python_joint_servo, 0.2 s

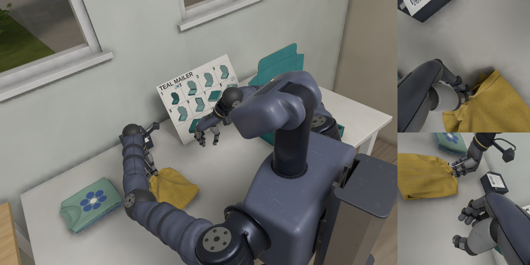R joints 68 58 -58 127 71 -74 29, 463 -156 149, 0 1 -100, 80 60 0, 28, tips 15 25 125, 21 68 126, 4 69 125, -13 69 122, -28 71 110. L joints 74 3 -61 48 60 -95 31, 616 31 45, -57 4 -82, -81 12 57, 0, tips 15 -46 124, 22 -49 125, 7 -52 126, -12 -47 122, -28 -49 109. Torso joints 614. Base. Camera -150 427 902, 58 -51 -63, -74 -66 -14
right.servo_j([1.187, 1.006, -1.016, 2.222, 1.237, -1.299, 0.508])
right.gripper.move(0.028)
right.move_thumb(0.015, 0.025, 0.125)
right.move_index(0.021, 0.068, 0.126)
right.move_middle(0.004, 0.069, 0.125)
right.move_ring(-0.013, 0.069, 0.122)
right.move_little(-0.028, 0.071, 0.110)
left.servo_j([1.286, 0.058, -1.069, 0.832, 1.042, -1.663, 0.546])
left.gripper.move(0.000)
left.move_thumb(0.015, -0.046, 0.124)
left.move_index(0.022, -0.049, 0.125)
left.move_middle(0.007, -0.052, 0.126)
left.move_ring(-0.012, -0.047, 0.122)
left.move_little(-0.028, -0.049, 0.109)
torso.move(0.614)
base.move(0.000, 0.000, 0.000)

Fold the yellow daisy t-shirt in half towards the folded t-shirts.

right.move_middle(0.004, 0.068, 0.125)
left.servo_j([1.294, 0.047, -1.069, 0.808, 1.039, -1.659, 0.535])
left.move_thumb(0.016, -0.038, 0.123)
left.move_index(0.022, -0.057, 0.125)
left.move_middle(0.005, -0.059, 0.125)
left.move_ring(-0.013, -0.063, 0.123)
left.move_little(-0.029, -0.065, 0.110)
